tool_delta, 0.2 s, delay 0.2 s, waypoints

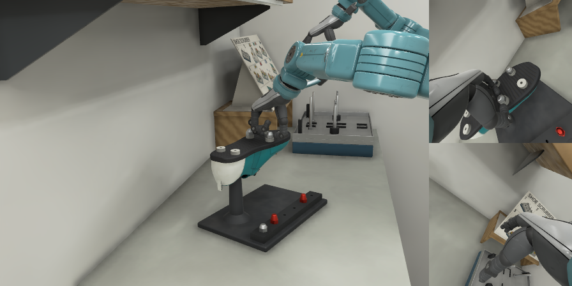R 335 117 1321, 0 100 0, -88 0 48, 96, tips 15 -12 123, 21 106 124, 4 106 125. L 121 275 958, 0 100 0, 75 0 -66, 15, tips 17 -26 106, 17 -68 108, 6 -43 74. Base. Camera 470, -1 28 96, 100 5 0

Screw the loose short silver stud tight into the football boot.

R500500500 L501502500500500433499t500501500i500501499m500500500 B499500500
